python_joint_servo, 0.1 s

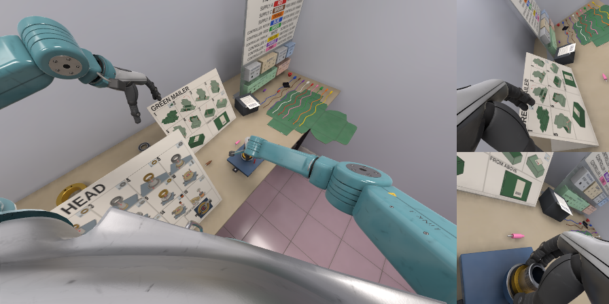R joints 60 1 -94 57 25 -53 74, 537 30 53, 0 0 -100, 99 13 0, 41, tips 15 20 124, 24 76 126, 6 75 125. L joints 53 82 -40 128 67 -74 45, 421 355 360, 0 0 -100, -100 -1 0, 96, tips 15 10 124, 24 -101 125, 6 -103 125. Torso joints 420. Base. Head 14 55. Camera 105 17 666, 56 14 -82, 24 -97 0
right.servo_j([1.054, 0.010, -1.636, 0.993, 0.441, -0.920, 1.286])
right.gripper.move(0.041)
right.move_thumb(0.015, 0.020, 0.124)
right.move_index(0.024, 0.076, 0.126)
right.move_middle(0.006, 0.075, 0.125)
left.servo_j([0.929, 1.437, -0.698, 2.229, 1.169, -1.295, 0.785])
left.gripper.move(0.096)
left.move_thumb(0.015, 0.010, 0.124)
left.move_index(0.024, -0.101, 0.125)
left.move_middle(0.006, -0.103, 0.125)
torso.move(0.420)
base.move(0.000, 0.000, 0.000)
head.move(0.244, 0.956)

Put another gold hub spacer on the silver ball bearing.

right.servo_j([1.054, 0.010, -1.636, 0.993, 0.441, -0.921, 1.286])
right.gripper.move(0.042)
right.move_thumb(0.015, 0.018, 0.124)
right.move_index(0.024, 0.077, 0.126)
right.move_middle(0.006, 0.077, 0.125)
left.servo_j([0.883, 1.482, -0.716, 2.171, 1.152, -1.217, 0.772])
left.gripper.move(0.083)
left.move_thumb(0.015, 0.003, 0.124)
left.move_index(0.024, -0.095, 0.126)
left.move_middle(0.006, -0.094, 0.125)
